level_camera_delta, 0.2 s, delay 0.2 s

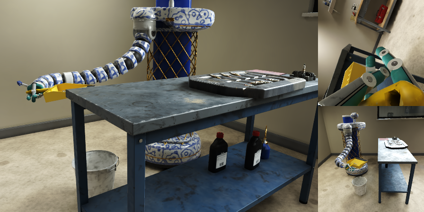R -630 314 1298, 22 3 -98, 8 100 5, 26, tips 0 34 129, 13 12 155, -11 5 154. Camera 1031, 1 26 96, 100 -3 0

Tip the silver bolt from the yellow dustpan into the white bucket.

R450571570501512498504t500503497i498499500m496500501
